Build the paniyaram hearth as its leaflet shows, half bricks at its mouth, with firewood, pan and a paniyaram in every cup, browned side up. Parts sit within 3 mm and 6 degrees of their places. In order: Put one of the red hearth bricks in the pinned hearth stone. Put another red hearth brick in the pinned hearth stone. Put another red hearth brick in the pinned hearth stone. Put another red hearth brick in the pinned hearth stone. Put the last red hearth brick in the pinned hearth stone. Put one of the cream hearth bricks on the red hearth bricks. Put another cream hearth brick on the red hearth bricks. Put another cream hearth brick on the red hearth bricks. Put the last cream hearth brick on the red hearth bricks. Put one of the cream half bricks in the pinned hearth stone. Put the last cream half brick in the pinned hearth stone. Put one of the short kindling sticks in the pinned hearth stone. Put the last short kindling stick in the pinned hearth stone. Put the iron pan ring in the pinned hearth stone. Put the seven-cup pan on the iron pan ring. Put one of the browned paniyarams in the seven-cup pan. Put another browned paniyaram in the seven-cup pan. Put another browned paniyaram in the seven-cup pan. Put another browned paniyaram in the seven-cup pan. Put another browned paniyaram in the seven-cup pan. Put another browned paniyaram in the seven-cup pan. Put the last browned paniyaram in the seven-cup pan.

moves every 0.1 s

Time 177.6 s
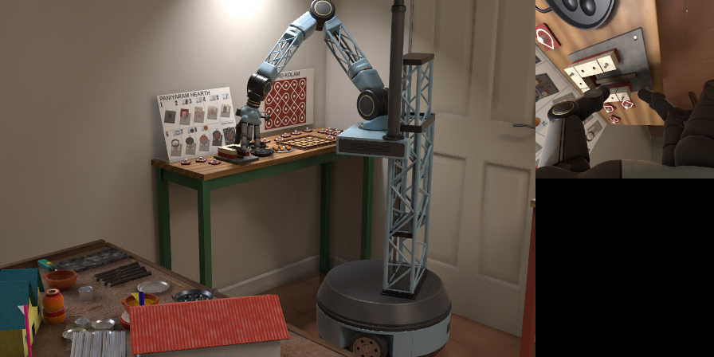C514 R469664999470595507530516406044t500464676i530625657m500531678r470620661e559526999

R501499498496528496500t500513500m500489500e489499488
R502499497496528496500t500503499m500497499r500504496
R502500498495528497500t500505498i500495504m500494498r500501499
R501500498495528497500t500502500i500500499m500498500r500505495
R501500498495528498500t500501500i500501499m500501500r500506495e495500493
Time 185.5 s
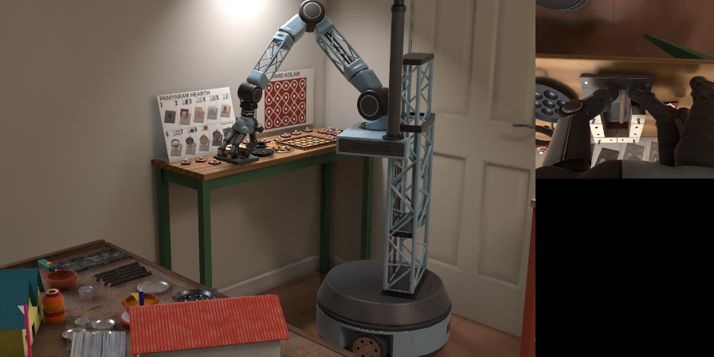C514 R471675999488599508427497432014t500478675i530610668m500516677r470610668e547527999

Rt500489501i500510493m500510501r500510493
Rt500484501i500510493m500513501r500512492
R500500501t500481500i500508494m500513500
Rt500478499i500505496m500513500r500505496
Rt500478498i500504497m500513500
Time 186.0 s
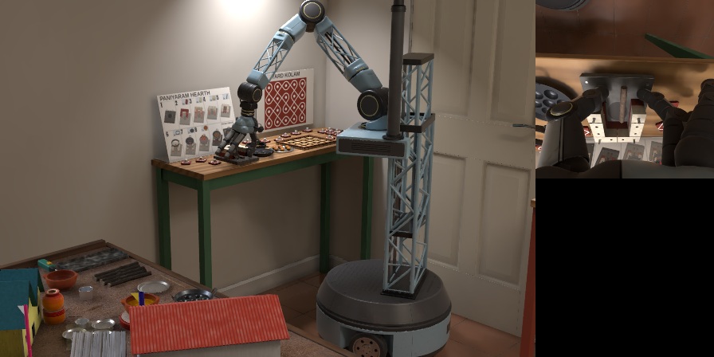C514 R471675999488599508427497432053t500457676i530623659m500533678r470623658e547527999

Rt500479498m500513500
Rt500489499m500512500r500501499
Rt500496501m500512500r500501499
Rt500498501m500512500
Rt500496501m500512500
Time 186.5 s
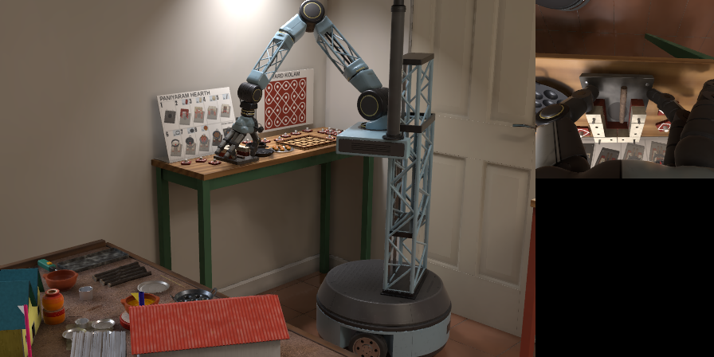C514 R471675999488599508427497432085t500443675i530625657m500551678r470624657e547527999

Rt500493501m500512500
Rt500490501m500512500
Rt500488501m500512500
Rt500488500m500512500
Rt500487500m500512500
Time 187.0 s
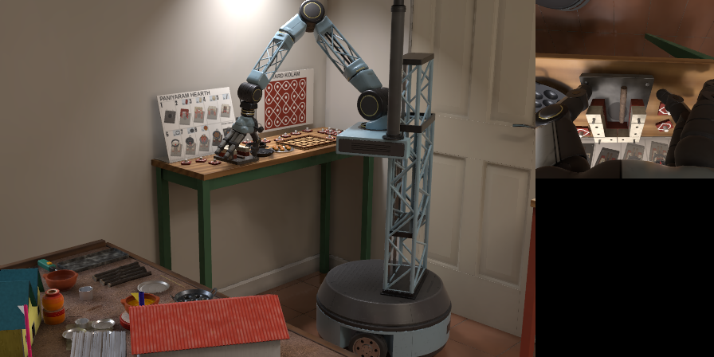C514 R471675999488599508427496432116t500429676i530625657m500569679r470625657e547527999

Rt500488500m500512500
Rt500488500m500512500
Rt500489500m500511500
hold
hold
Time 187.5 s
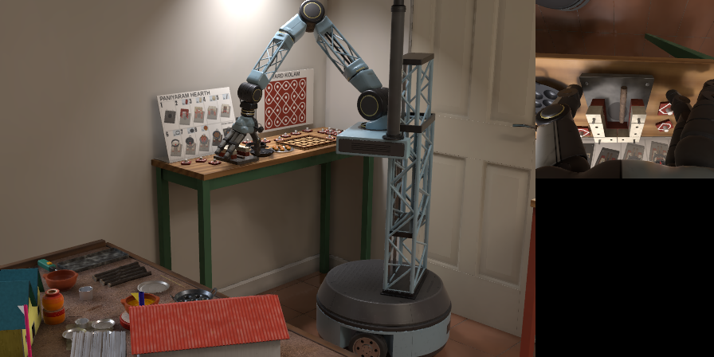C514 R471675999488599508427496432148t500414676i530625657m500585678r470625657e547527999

hold
hold
hold
R500492500
R500479500e513492503
R503467504e523486504
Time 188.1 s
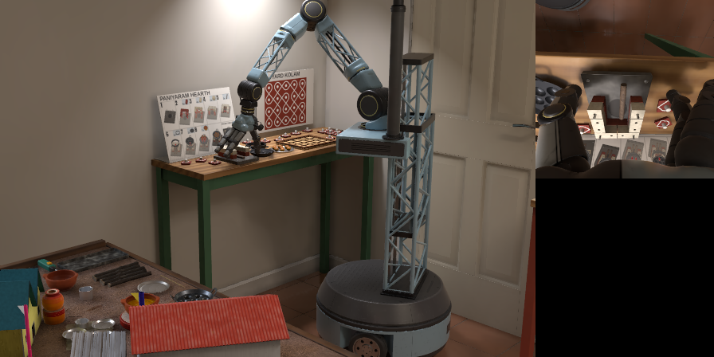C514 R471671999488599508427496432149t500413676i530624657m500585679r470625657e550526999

R509463512500502500500e531481503
R516469522500505500500
R524482533500508499500
R529495540500510499500
R530501542500510499500e530488505
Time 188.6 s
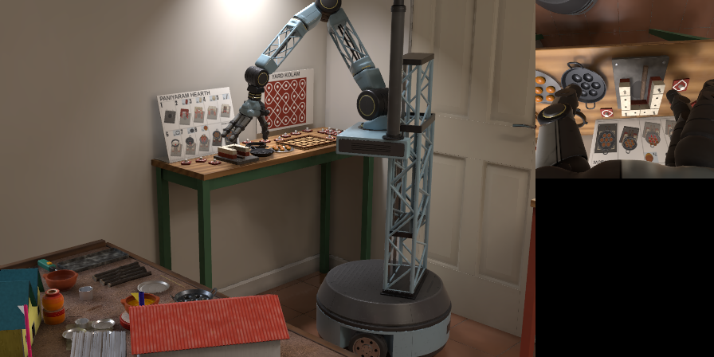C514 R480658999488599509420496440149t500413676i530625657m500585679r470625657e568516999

R530503541500510499500e528490506
R530504542501510499500e527491504
R530504542501510499500e526491502
R530503541501510500500e525492501
R530503541500510500500
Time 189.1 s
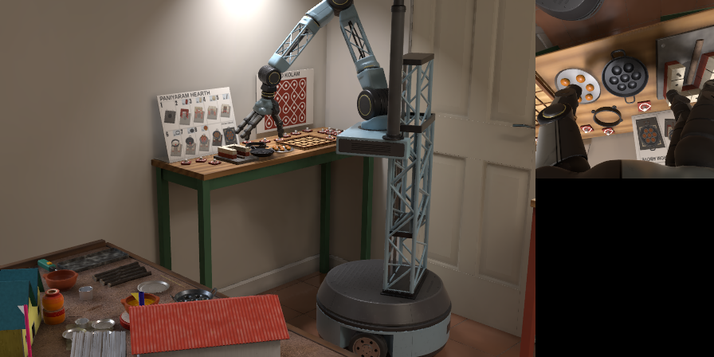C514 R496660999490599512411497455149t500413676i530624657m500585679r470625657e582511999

R530503542500509499500
R530503542501509499500
R529503542501510499500
R530503541501510499500e519497503
R530504541501510499500e519498505
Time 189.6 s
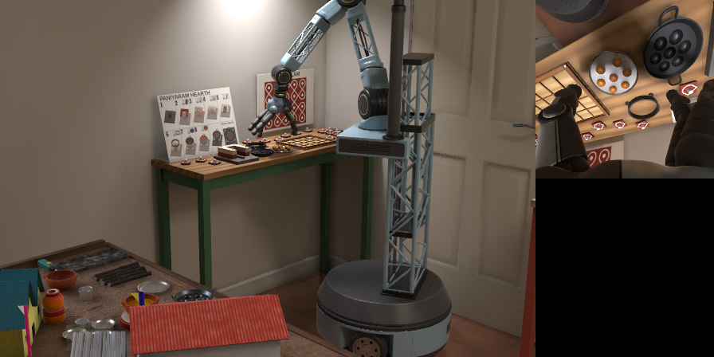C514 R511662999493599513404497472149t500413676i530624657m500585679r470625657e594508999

R530504542501510500500
R529503541501510500500
R529502541501510499500
R530503542501510499500
R530503542500509500500e516502510
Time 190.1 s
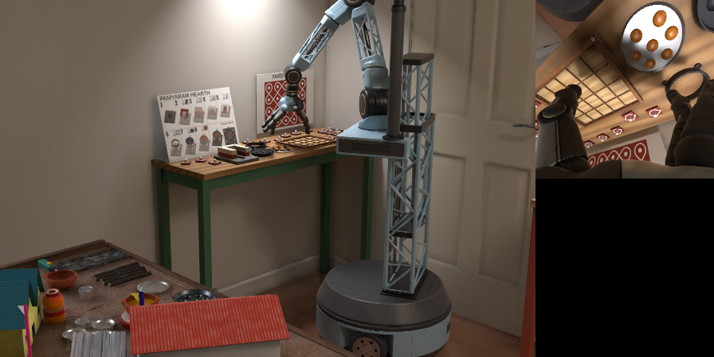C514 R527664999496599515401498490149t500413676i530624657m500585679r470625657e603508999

R530503541500509500500e517504512
R529503542501510499500e515504511
R529504541501510499500
R529503541501510499500
R530503542501510499500
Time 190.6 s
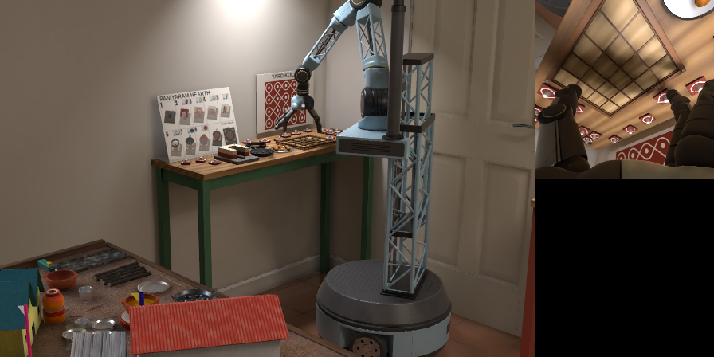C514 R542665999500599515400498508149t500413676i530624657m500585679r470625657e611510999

R529503541501510500500
R530503541501509500500e515508514
R530503542501509499500e515509515
R530503542501510499500e513510515
R529504541501510499500
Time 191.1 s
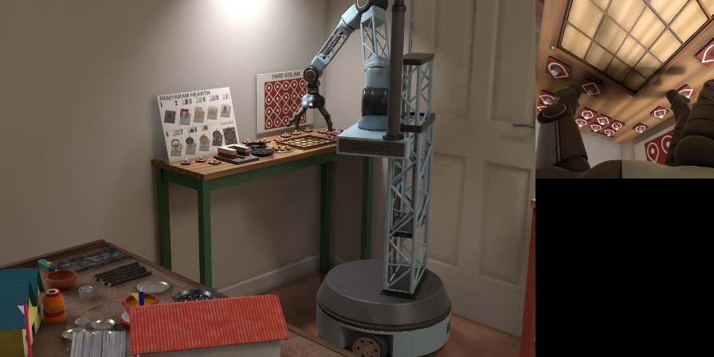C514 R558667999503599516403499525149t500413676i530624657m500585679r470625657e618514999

R530503541501510500500
R529503542501510500500
R529503542501510499500
R529504541501509499500e512514518
R530503542501509499500
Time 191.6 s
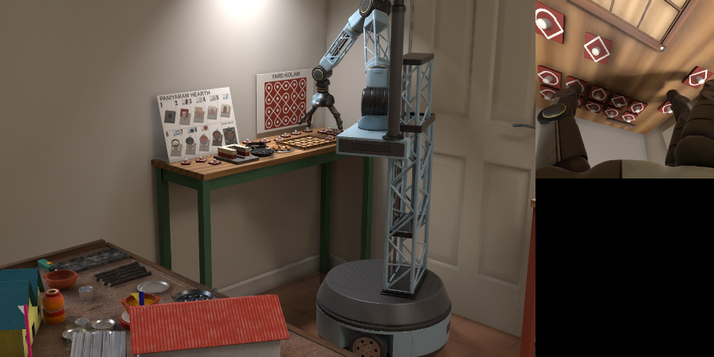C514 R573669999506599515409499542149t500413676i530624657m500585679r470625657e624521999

R530503542501510500500
R529503542501510500500
R529503541501510499500e511518518
R530504541500509499500e511519519
R526503537500508500500e508517516
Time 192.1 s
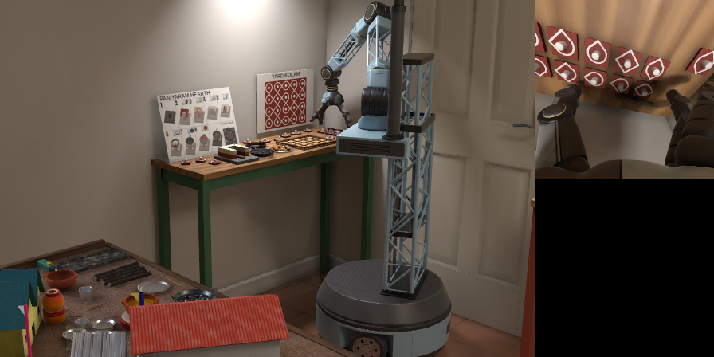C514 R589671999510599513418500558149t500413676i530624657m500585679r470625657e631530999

R520502528501507500500e504512512
R512501517501505499500e502508507
R507500510
R503500504
R501499501501500500500
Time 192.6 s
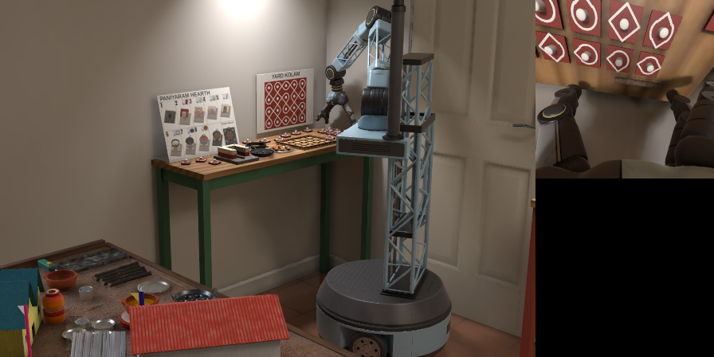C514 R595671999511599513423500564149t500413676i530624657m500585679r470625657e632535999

hold
R500500500
hold
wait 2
R496506501499505501500
R494513502498509502500
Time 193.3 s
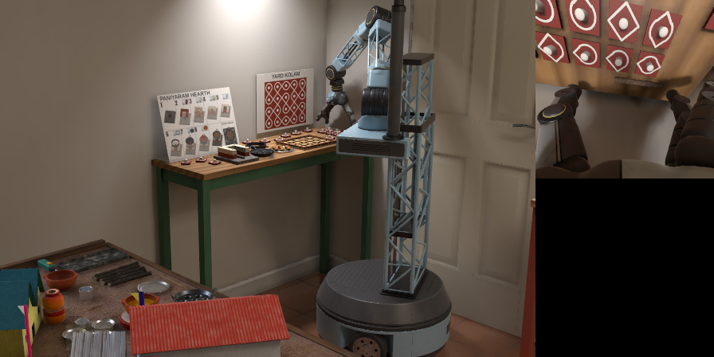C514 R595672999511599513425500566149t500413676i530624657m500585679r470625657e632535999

R495518502498507502500
R498517500499503501500
R499510499
hold
hold
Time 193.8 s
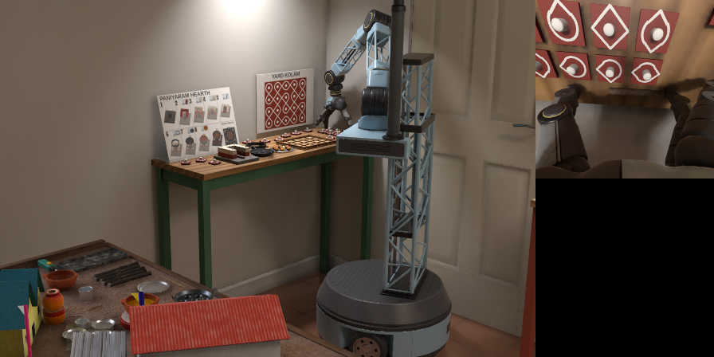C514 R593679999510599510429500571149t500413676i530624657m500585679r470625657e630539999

R501499500t500502500
Rt500505500m500496500
R500500500t500508500m500492500
Rt500510499m500490499
Rt500509499m500490499
Rt500507499m500490499
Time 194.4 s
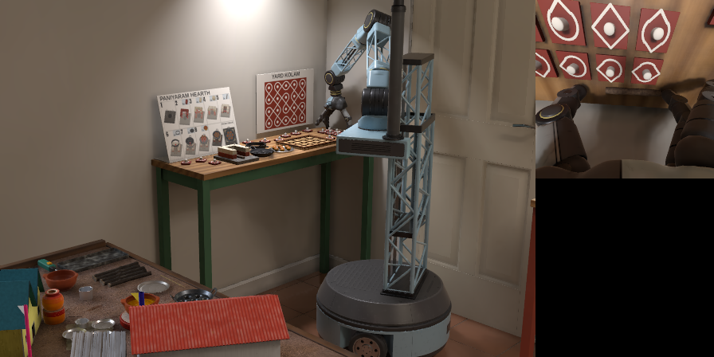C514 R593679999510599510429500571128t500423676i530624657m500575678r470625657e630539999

Rt500506500m500490500
Rt500506500m500494500
Rt500507500m500494500
Rt500508500m500496500
Rt500498500m500495500r500499501
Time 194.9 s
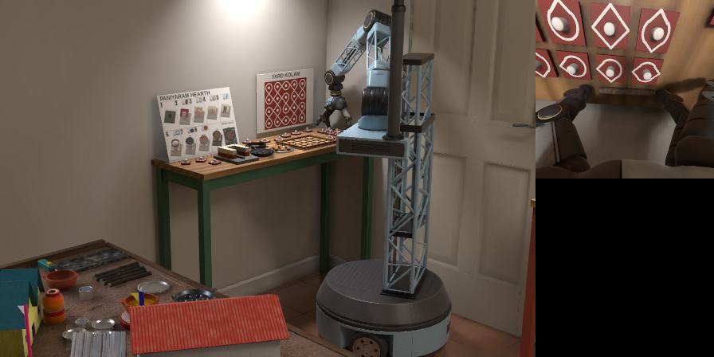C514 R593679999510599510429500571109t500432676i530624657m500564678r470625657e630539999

Rt500500501i500496503m500492501r500493506
Rt500499500i500500499m500499500r500501500
Rt500504499i500501499r500501499
Rt500503500i500502498m500499500
Rt500504500i500502499m500502500
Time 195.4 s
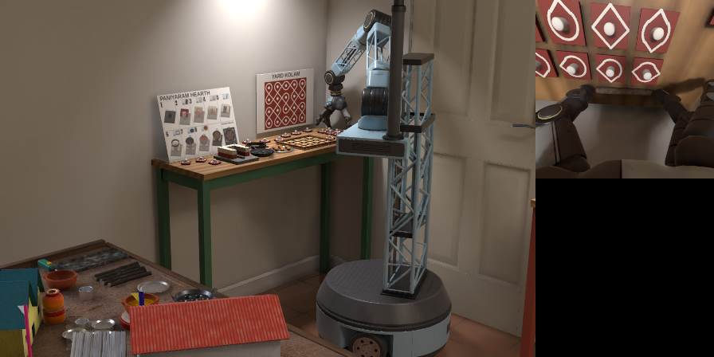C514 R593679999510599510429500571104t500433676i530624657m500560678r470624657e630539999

Rm500501500
Rt500502500
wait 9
R500500500
hold
hold
Rt500502500m500498500
Rt500505500m500495500
hold
Rm500495500
Rt500499500m500498500
Rt500502500i500497502m500493500r500496503
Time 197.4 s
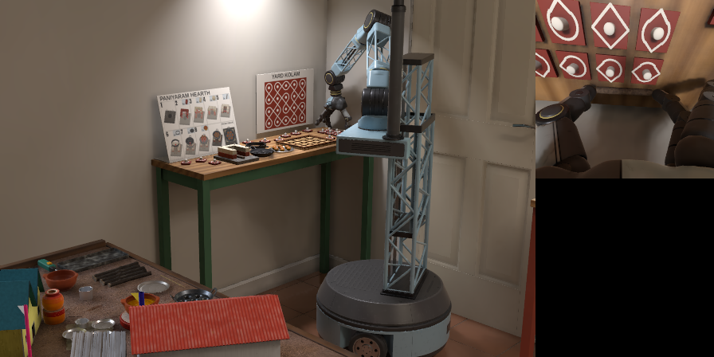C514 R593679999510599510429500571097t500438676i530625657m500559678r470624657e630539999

Ri500494505r500493506
Rt500505500i500493506m500493500r500492506
Ri500492506m500493500r500492506
Rt500505500i500492506r500492506
R500501500i500492506r500493505
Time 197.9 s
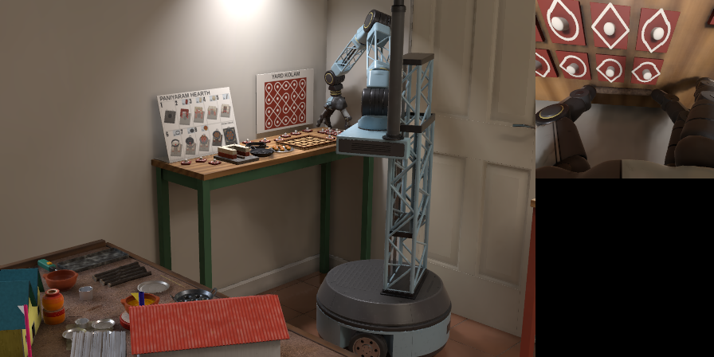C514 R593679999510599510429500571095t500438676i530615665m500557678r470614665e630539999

Ri500492505r500493505
Rr500494504
hold
Ri500497502
hold
hold
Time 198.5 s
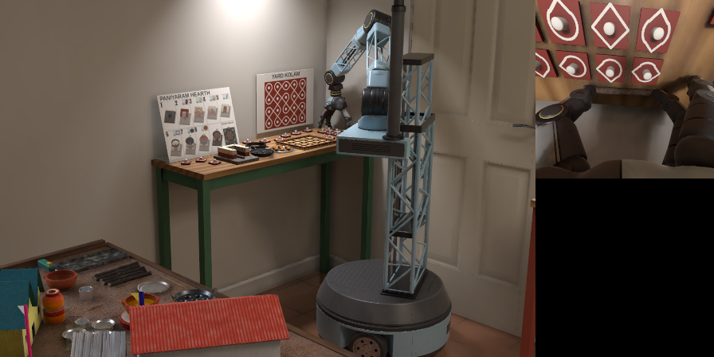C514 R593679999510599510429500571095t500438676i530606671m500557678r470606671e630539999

R499487498
R497474494500498500500
R487472477500488500500e506478480
R477481458499477501500
R470489448498472501500
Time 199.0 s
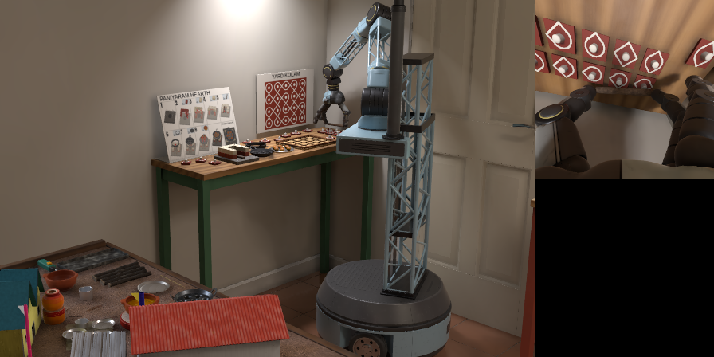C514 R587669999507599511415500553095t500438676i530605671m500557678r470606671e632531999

R468493444498470501500
R467495443498470500500e503482478
R468496443498470500500e504485480
R468496443498470501500e503486482
R468496444498470501500e502487484
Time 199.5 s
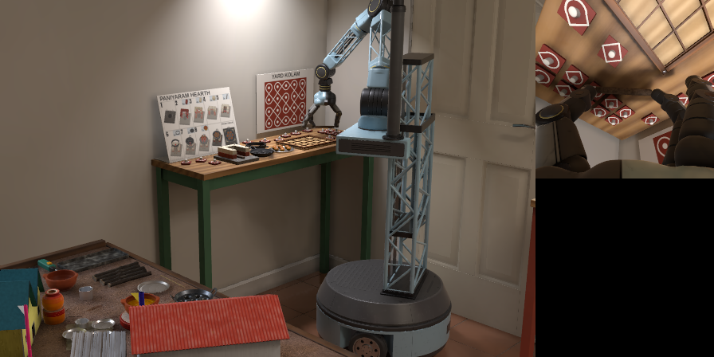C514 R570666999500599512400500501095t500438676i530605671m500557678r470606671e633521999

R467495444498470500500e500490486
R467496443497470500500
R467496443497470500500
R468495444498470500500
R467495444498470500500e497496496
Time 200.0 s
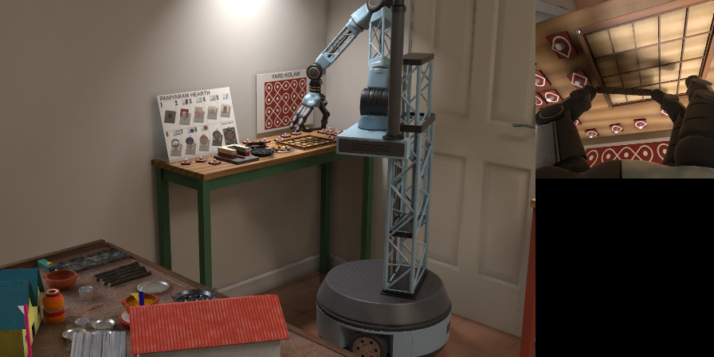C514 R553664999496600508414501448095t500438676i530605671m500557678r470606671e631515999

R467496444498470500500e497500501
R466496445497468499500
R464496445498467499500
R462496446498469499500
R461496448498471500500e482509514
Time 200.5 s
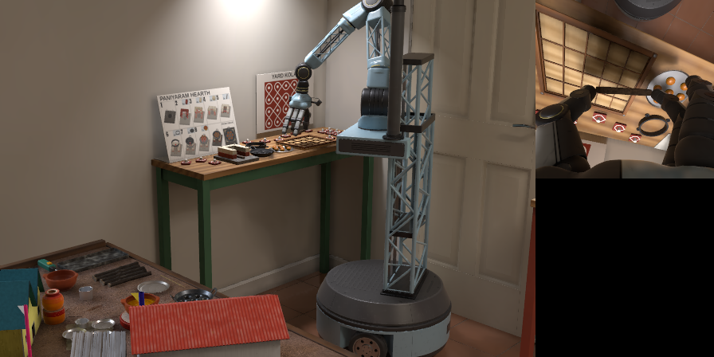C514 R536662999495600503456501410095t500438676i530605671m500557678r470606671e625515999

R459496449498474500500e477511517
R458496450499476499500e469511516
R456496451499478499500
R455497452499478499500
R455497453499477500500
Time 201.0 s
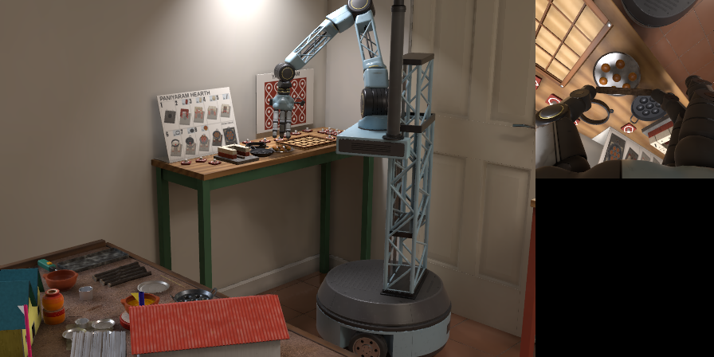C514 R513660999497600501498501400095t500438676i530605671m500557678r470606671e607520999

R455497453499476500500e455518514
R455496453499476499500e453520512
R455496454500476499500e449521508
R455497453500476500500
R455497453500476500500
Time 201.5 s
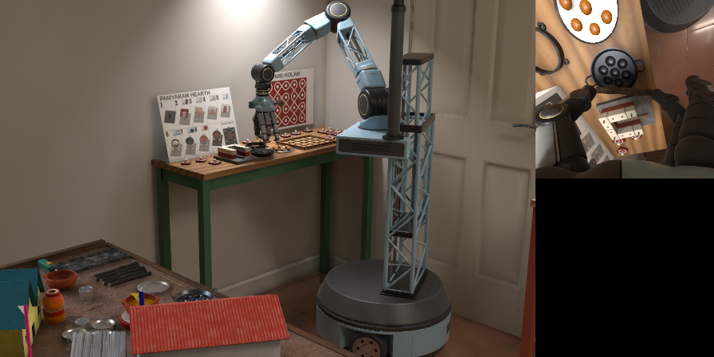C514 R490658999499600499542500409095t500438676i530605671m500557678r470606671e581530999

R456497453500476500500
R457499454500477500500e447525493
R465510463500481500500e452527494
R475523474500487500500e460525495
R487530487500493501500e473520498
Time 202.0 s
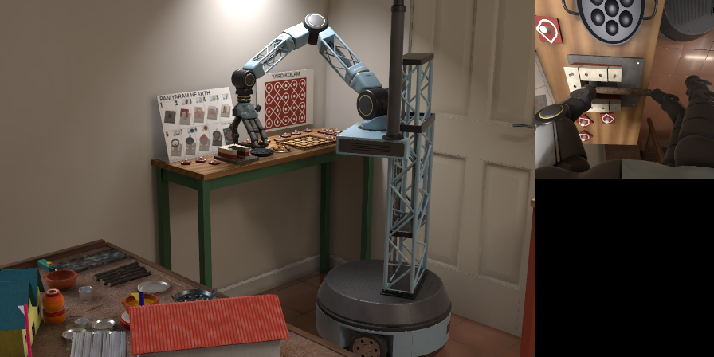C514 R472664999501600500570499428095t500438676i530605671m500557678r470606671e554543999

R496528495e485514500
R501517500500500501500e494507501
hold
hold
hold
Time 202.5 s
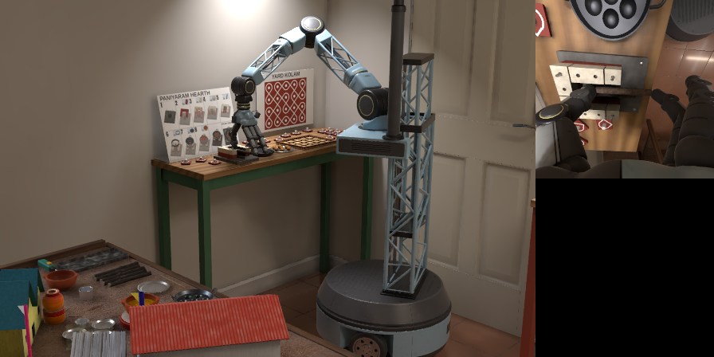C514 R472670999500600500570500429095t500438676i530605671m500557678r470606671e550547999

hold
R501505501500501500500
R502510501500502500500
R502512500
R501511500t500504500m500495500r500499500
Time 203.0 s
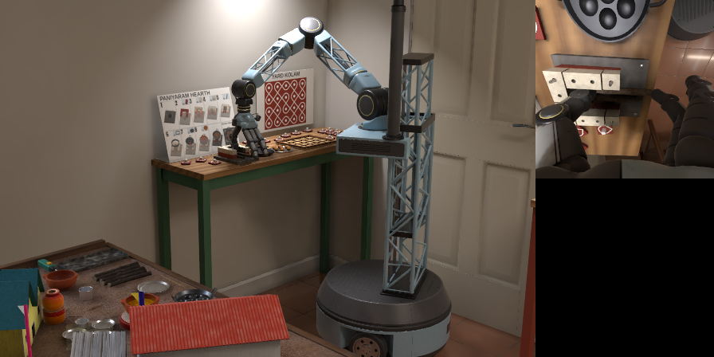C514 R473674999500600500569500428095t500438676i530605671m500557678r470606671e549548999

Rt500501500m500498500r500499500
Rt500499500m500501500r500501500
Rr500501500
Rt500499500m500501500
Rt500498500m500501500
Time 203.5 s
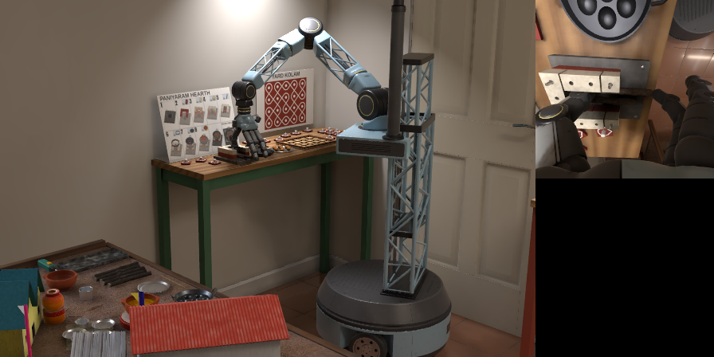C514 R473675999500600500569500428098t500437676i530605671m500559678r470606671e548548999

Rt500496500m500503500
Rt500496500m500504500
Rt500498500i500506496m500504500r500506496
Ri500513491r500512492
Ri500515489r500514490
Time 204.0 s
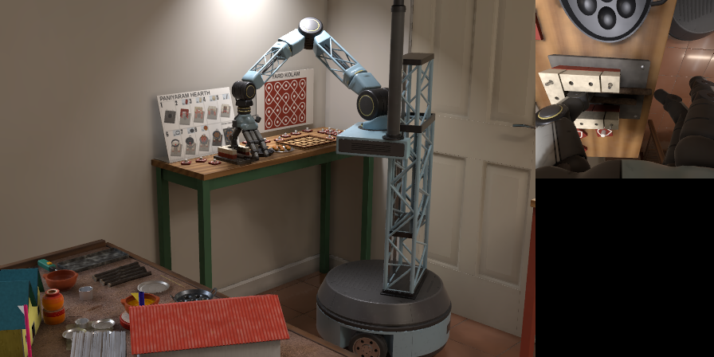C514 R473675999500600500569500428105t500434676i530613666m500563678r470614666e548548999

Ri500513490r500512491
Ri500509493
Rr500505496
R500499500501500500500r500503497
R501496499505500504500i500501499
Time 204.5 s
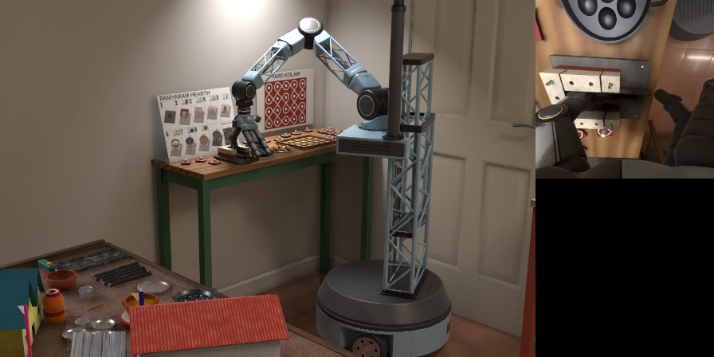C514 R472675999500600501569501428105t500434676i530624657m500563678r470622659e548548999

R502493498510500509500r500502498
R503491497512500511500r500504496
R503491497512500511500e504470468
R503492497512500511500e502473467
R505492496512500511500e501476467
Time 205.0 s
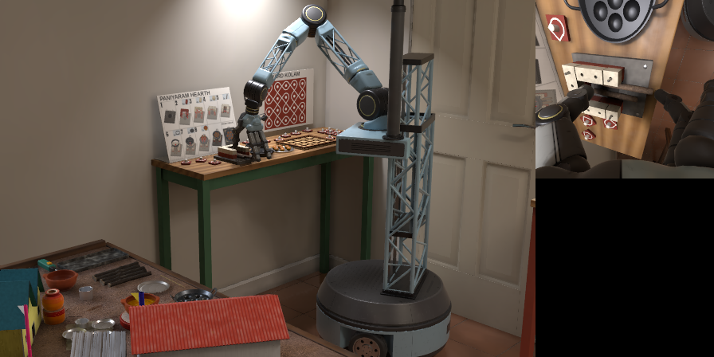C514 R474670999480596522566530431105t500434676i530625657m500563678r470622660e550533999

R503494496508500507500r500503497e500485478
hold
hold
hold
Rr500503497
